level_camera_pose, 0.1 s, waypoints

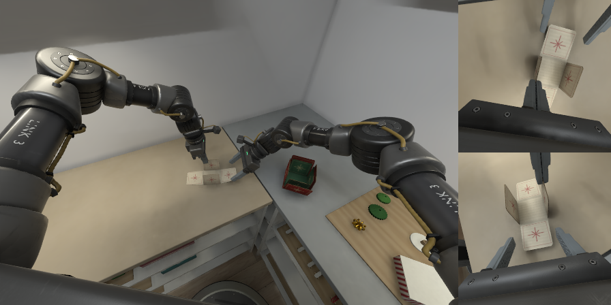R 18 581 451, -66 75 -5, -8 0 100, 82. L -102 554 480, 17 98 2, 8 0 -100, 0. Base. Camera 1425, 0 73 69, 100 0 0
R504645363434575495492500600082 L475638370517598502508500400000 B500500500

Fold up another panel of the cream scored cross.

R513649364438579495492501600082 L475639370517599502509500400000
